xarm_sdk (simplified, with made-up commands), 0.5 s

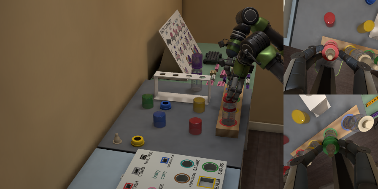R 388 -139 156, 0 -2 -100, -47 -88 2, 36, tips 0 -28 145, 12 26 146, -12 26 146. L 381 55 156, 27 9 -96, 18 -98 -4, 36, tips 0 27 145, 12 -26 147, -12 -27 146. Base. Camera 285 1402 831, 28 -85 -45, -96 -29 -5
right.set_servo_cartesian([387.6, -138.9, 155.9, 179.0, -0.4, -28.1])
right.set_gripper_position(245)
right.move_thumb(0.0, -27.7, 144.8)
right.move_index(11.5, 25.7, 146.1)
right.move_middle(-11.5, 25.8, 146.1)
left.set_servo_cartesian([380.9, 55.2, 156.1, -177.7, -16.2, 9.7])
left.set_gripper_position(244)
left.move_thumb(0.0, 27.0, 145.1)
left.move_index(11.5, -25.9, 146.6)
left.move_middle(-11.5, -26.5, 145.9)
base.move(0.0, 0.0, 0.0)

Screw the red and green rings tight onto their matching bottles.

right.set_servo_cartesian([389.2, -139.2, 145.2, 179.2, -0.4, -26.1])
right.set_gripper_position(143)
right.move_thumb(0.0, -17.9, 142.7)
right.move_index(11.5, 18.7, 144.7)
right.move_middle(-11.5, 15.8, 143.5)
left.set_servo_cartesian([381.6, 53.4, 148.0, -177.9, -16.8, 45.6])
left.set_gripper_position(142)
left.move_thumb(0.0, 16.2, 142.6)
left.move_index(11.5, -17.0, 144.7)
left.move_middle(-11.5, -16.3, 143.3)
base.move(0.0, 0.1, 0.0)
